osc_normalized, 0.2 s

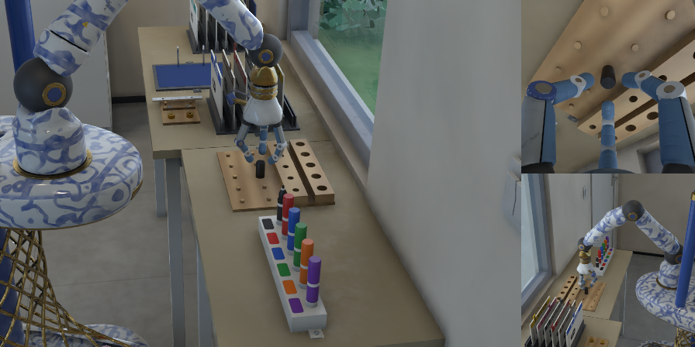R 453 240 58, -1 0 -100, 80 61 -1, 39, tips 0 -28 146, 24 14 146, -24 14 146. Base. Camera 758 -1243 867, -18 85 -49, 98 22 3

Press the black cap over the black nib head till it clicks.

[-0.002, 0.003, -0.096, 0.012, -0.004, -0.002, 0.68, 0.000, 0.054, 0.000, -0.048, -0.029, 0.000, 0.048, -0.029, 0.000, 0.000, 0.000, 0.000]
